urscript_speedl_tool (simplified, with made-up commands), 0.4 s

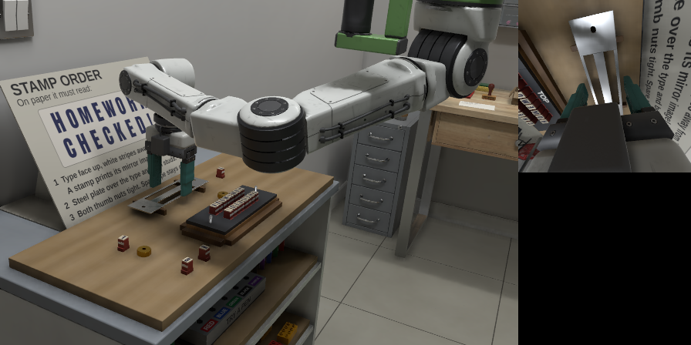R -156 436 1044, 0 100 0, -89 0 46, 68. Base. Camera 487, 2 35 93, 100 -7 0

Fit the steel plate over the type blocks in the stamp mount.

speedl(in_tool([-0.001, -0.002, 0.020, 0.00, 0.00, 0.00]), a=5)
rq_move(71)
set_base([0.000, 0.000, 0.000])
